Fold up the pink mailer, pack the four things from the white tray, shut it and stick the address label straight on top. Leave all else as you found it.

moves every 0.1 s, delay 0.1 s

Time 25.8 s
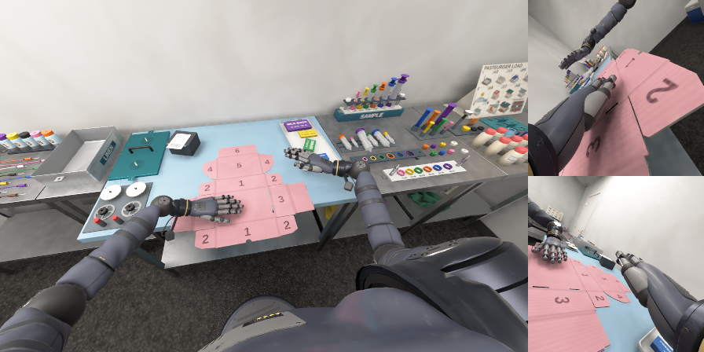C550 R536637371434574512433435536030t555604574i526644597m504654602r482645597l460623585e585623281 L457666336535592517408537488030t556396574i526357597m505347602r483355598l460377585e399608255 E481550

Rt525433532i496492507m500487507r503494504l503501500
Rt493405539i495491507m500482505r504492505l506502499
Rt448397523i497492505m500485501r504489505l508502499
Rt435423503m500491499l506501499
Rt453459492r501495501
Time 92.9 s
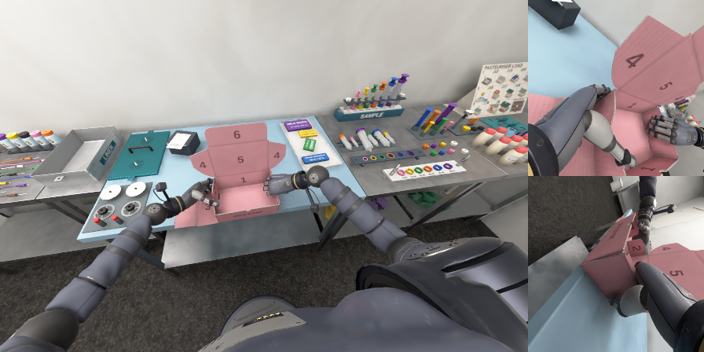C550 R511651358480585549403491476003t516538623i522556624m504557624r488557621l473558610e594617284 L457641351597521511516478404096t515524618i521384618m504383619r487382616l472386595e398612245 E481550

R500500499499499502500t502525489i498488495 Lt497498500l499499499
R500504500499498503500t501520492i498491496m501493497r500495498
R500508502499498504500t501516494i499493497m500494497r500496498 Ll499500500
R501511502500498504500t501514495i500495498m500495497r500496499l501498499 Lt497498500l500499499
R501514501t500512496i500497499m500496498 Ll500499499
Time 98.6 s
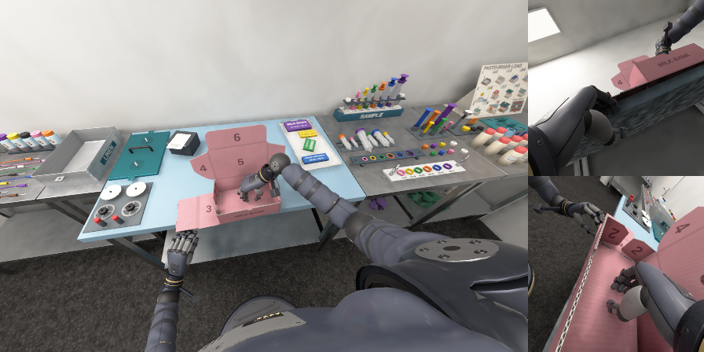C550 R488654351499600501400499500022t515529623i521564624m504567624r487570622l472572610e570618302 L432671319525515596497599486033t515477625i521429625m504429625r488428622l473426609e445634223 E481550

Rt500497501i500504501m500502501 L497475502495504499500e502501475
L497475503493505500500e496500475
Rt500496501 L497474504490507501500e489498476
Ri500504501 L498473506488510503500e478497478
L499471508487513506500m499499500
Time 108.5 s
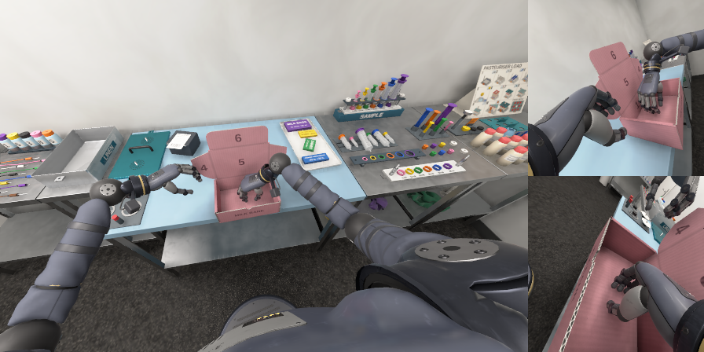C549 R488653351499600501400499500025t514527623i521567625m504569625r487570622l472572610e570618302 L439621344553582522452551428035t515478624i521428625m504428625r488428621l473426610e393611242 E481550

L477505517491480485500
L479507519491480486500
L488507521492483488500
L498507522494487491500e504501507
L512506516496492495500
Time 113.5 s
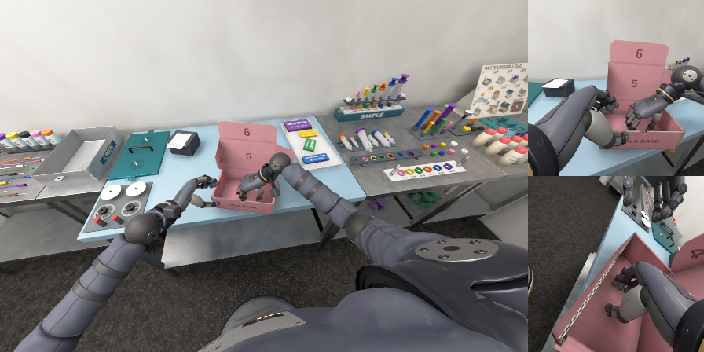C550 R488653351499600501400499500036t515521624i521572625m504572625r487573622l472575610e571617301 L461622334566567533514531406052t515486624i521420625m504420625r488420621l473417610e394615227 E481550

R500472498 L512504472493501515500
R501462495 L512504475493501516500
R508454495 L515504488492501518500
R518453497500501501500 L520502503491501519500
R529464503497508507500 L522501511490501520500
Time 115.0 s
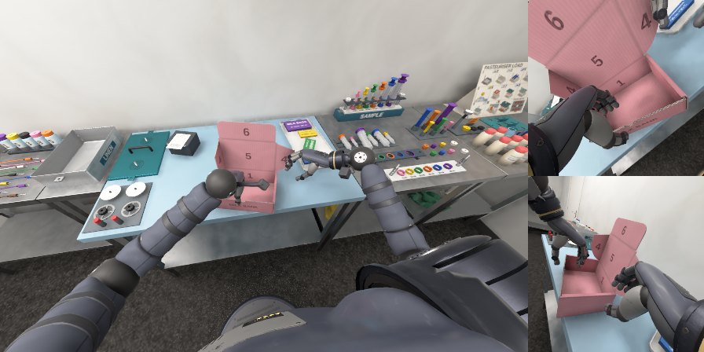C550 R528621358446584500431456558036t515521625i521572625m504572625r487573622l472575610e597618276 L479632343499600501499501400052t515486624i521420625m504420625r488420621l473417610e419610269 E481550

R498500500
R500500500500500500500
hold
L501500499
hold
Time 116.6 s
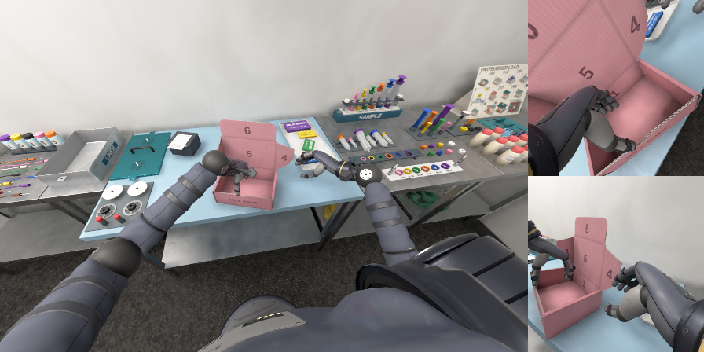C549 R537622365433572518473454585036t515521625i521572625m504572625r487573622l472575610e591625265 L479637361501600497469497405070t522505624i521420625m504420625r488420621l473417610e420603280 E481550

Lt492484499
Lt497494500l500498499
hold
Lt499497501
L498505502t500500501
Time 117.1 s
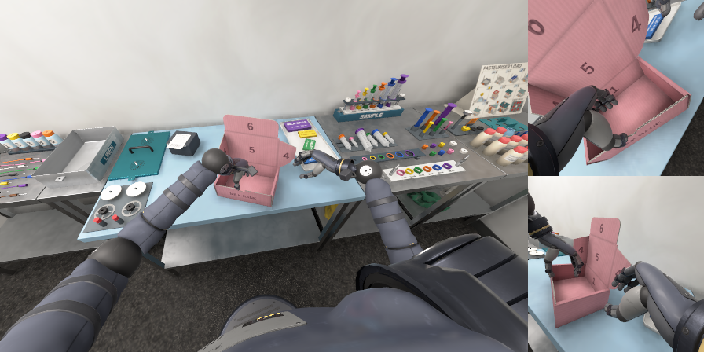C549 R535621363436576512460454579036t515521625i521572625m504572625r487573622l472575610e594622267 L480635361501600498469498405060t512488624i521412625m504413625r488412621l473413610e420603279 E481550

L498504501t501501501
L498503500t501501501
hold
L498502500t501502500
L499501500t501504500
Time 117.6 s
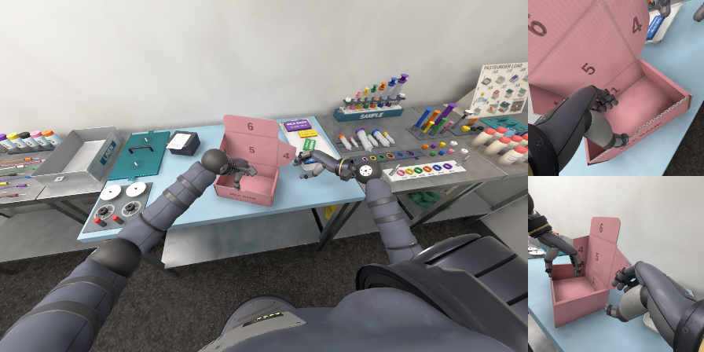C550 R535622363436576512460454580036t515521625i521572625m504572625r487573622l472575610e594622266 L480635360502600498469499405062t513489625i521412625m504413625r488412621l474414610e420602278 E481550

L499500500t501498500i500504500m500504500r500505500l499500499
L499496499t501497500i500505500m500505500l499501499
L498492501501501500500i500505500m500505500r500505500l499500499
L497492515502506501500t501500500i500501500m500500501r500504500l499500499
R501500500 L495499527503511501500t501492499i500505500m500502500l499500498
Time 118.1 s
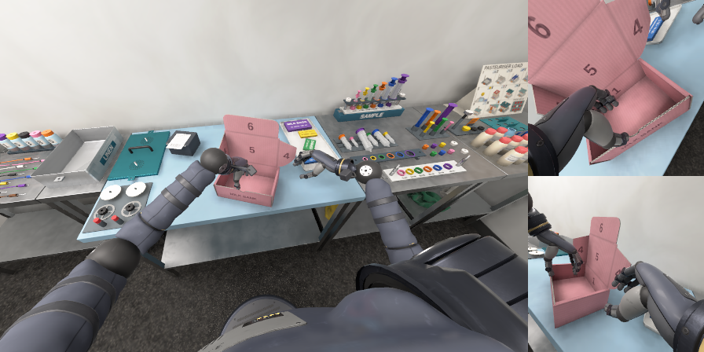C550 R535622363436576512460454580036t515521625i521572625m504572625r487573622l472575610e594622266 L479633360502600499468500405056t515488625i521417625m504417625r488417621l474417611e420602277 E481550

R504501503499506502500 L497516527502509500500t500499500i500503500l499494498
R507502506498512505500e489507489 L499533519501504500500t500492499i500505500m500504499l499499498
R508502507498514506500e485508487 L501536509t500503500i500499500m500501500
R509502506498514505500e486508488 L501531502t500503500i500499500
R509502507498514505500 L500529500
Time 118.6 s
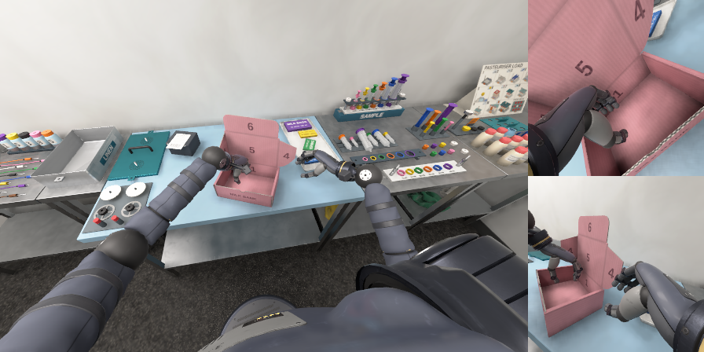C550 R537623365434573519474454585036t515521625i521572625m504572625r487573622l472575610e591625262 L478643371501600501458501409047t515482624i521421625m504420625r488419621l472417609e425600281 E481550

R508502507497515505500 L500527500
R508502508497515505500 L500521500
R508502507498514505500 L500515500
R505501504499508503500 L499511499
R501501502499503501500 L498511499
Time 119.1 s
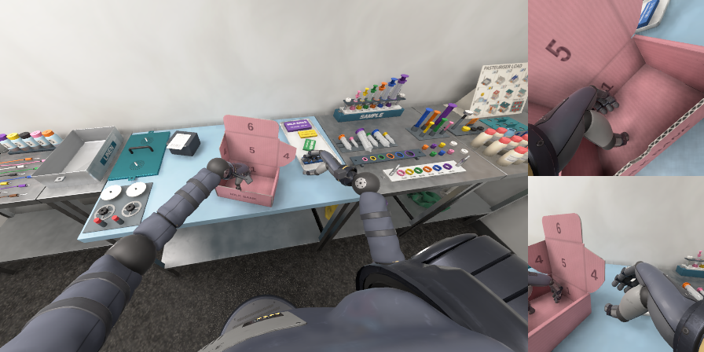C550 R542623370434567533502457590036t515521625i521572625m504572625r487573622l472575610e582629258 L478654372501600502458502409053t515488624i521420625m504419625r488419621l472417609e428603280 E481550

Lt501499501
R500502503500500500500
R500501502 Lt501498501
hold
hold
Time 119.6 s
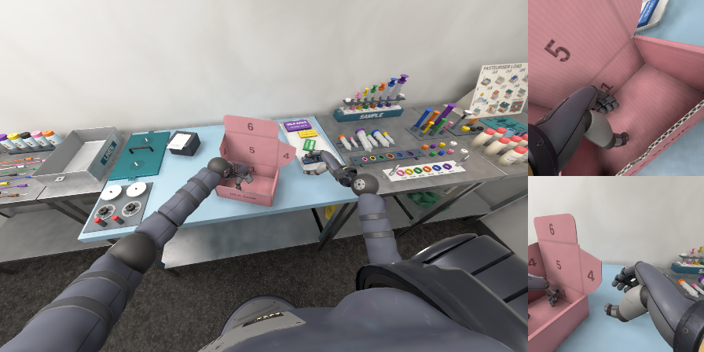C549 R542623370434567535505457590036t515521625i521572625m504572625r487573622l472575610e581629258 L478654372500600501458501409053t514488624i521420625m504419625r488419621l472417609e428603281 E481550

Lt501498500
R499501503 Lt502498500
R499502503
Lt502497500
Lt502497501
hold
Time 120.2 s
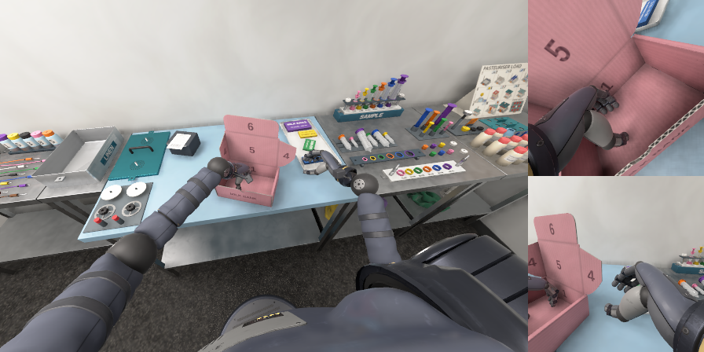C549 R542623370434567535505457590036t515521625i521572625m504572625r487573622l472575610e581629258 L478654372500600501458501409053t515487624i521420625m504419625r488419621l472417609e428603281 E481550

hold
Re510495500
Re530487500 Lt502497500
R500501502e543479502
Re545475504
Re542473506 Lt501497500
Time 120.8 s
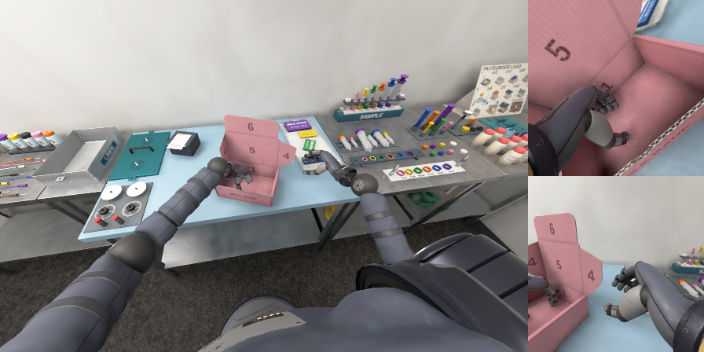C549 R542623371434567535505457590036t515521625i521572625m504572625r487573622l472575610e591625258 L478654372500600501458501409052t515487624i521420625m504419625r488419621l472417609e428603281 E481550

Re538473508
Re533473509
Re528473510 Lt502496500
Re523474510
Re519477510
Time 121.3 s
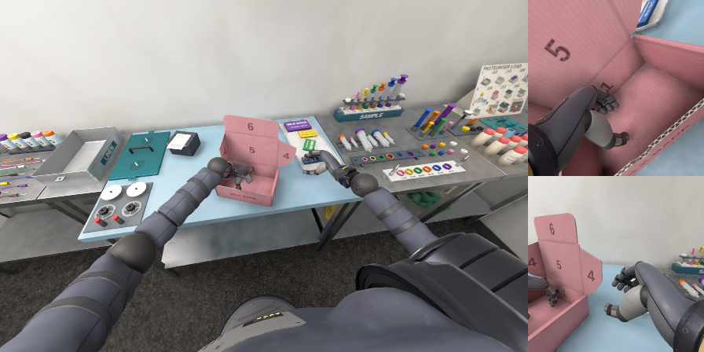C549 R542623371434567535505457590036t515521625i521572625m504572625r487573622l472575610e611610262 L478654372500600501458501409053t515487624i521420625m504419625r488419621l472417609e428603281 E481550

Re516479510 Lt502496501
Re514481509
Re512483509
Re510484508
Re508485508
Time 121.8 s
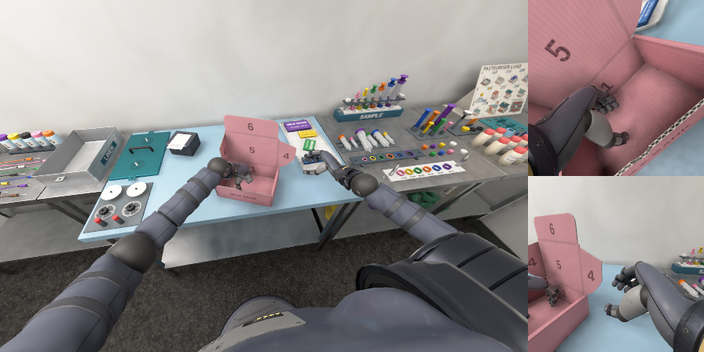C549 R542623371434567535505457590036t515521625i521572625m504572625r487573622l472575610e619599267 L478654372500600501458501409052t515487625i521420625m504419625r488419621l472417609e428602281 E481550

Re507486508
Re507487507
R498501503e505489508
R488502510e497499515
R477503516499501500500 Lt502496500
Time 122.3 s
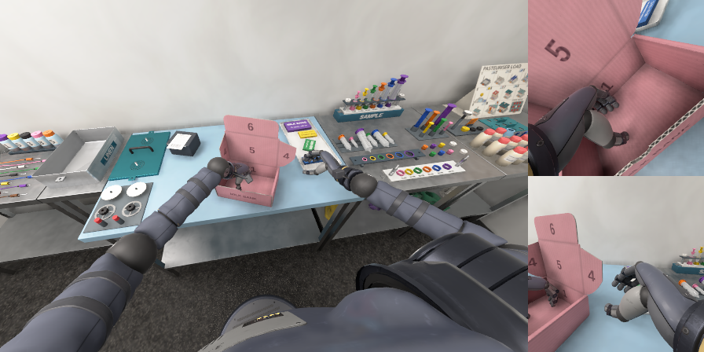C549 R541624371434567535505457590036t515521625i521572625m504572625r487573622l472575610e623592271 L478654372500600501458501409052t515487625i521420625m504419625r488419621l472417609e428603281 E481550

R475504508
R479504495
R484503484
R487503480500500501500
R485503480501500503500 Lt501495499
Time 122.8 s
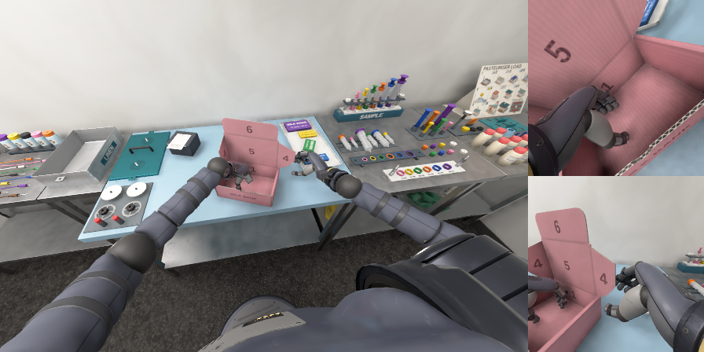C549 R531625369435567535506458591037t515521625i520573625m504572625r487573622l472575610e617599275 L478654372500600501458501409052t515487625i521420625m504419625r488419621l472417609e428603281 E481550

R480503481501500505500i501498500
R474500486499501507500
R469496494497504508500
R467495502496507509500i501498500
R467495509495509510500e458533503 Lt502495501
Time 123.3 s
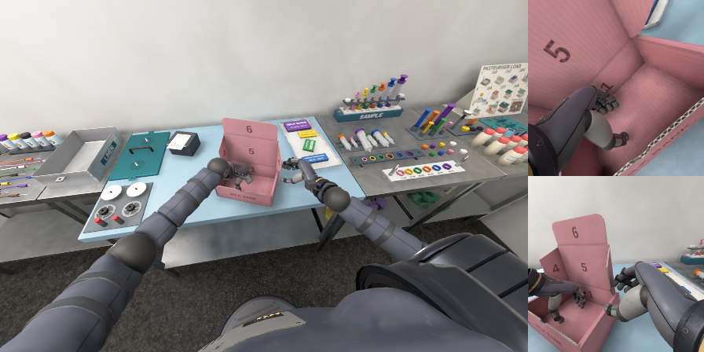C549 R518624362429560537515461591036t515521625i521572625m504572625r487573622l472575610e608612267 L478654372500600501458501409053t515487624i521419625m504419625r488419621l472417609e428603281 E481550

R469496515495510511500 Lt502494501
R471498519495511511500i501501500
R473501522495513510500
R476502525495514509500
R481503529494514509500i500502501e446514509
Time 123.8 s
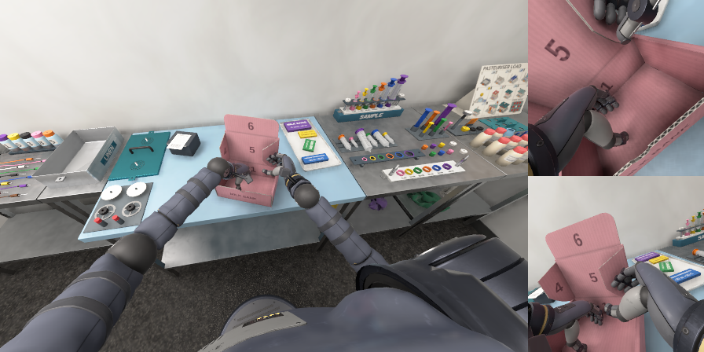C549 R503622371428550548540474588035t515521625i522570625m504572625r487573622l472575610e581628268 L478654372500600501458501409052t515487624i521419625m504419625r488419621l472417609e428603281 E481550

R487503530494513509500i500502500e461506516
R493503522497509505500i499501500e479501514
hold
Rm500503501 Lt502497500
hold
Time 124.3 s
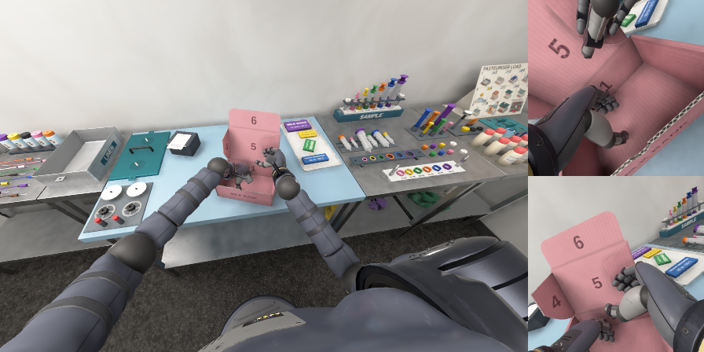C549 R499622380431546557556483581036t515521625i521573625m504570625r487573622l472575610e564632272 L478654372500600501458501409051t515485624i521419625m504419625r488419621l472417609e428603281 E481550

R500502503 Lt502498501
R500502502m499504500
R499501492501496498500
R498501481502492496500
R498500475503490495500m500503501 Lt502498500
R499500473503490494500 Lt502498500
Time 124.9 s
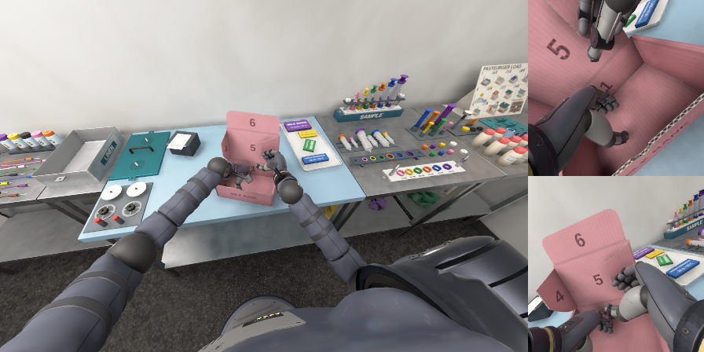C549 R498622374429547553549480585037t515521625i521573625m503574625r487573622l472575610e568632270 L478654372500600501458501409051t515486625i521419625m504419625r488419621l472417609e428603281 E481550

R508499476504489493500 Lt502499500
R519499479504488491500m500499500e553482498
R526498481504488491500e559474500
R527498482503488490500m500499500e557469502
R527499491498490485500e555460519
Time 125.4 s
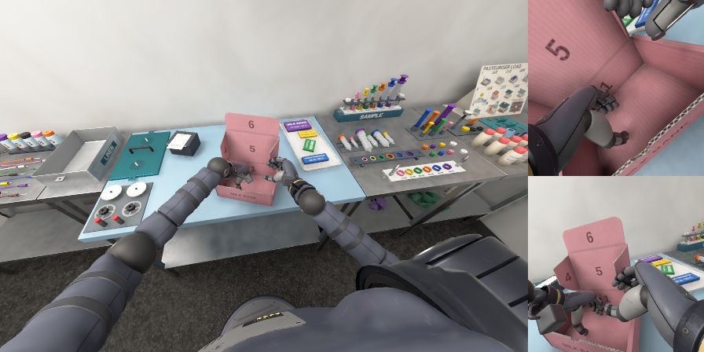C549 R506621360427555542527467590037t515521625i521573625m504574626r487573622l472575610e590625267 L478654372500600501458501409052t515486624i521419625m504419625r488419621l472417609e428603281 E481550

R528501503493492479500 Lt502499500
R529502510491493476500m500499500 L499511500
R530503511490493475500 L500511501
R531502510490493475500 L501511501
R531502510490493475500 L503511502
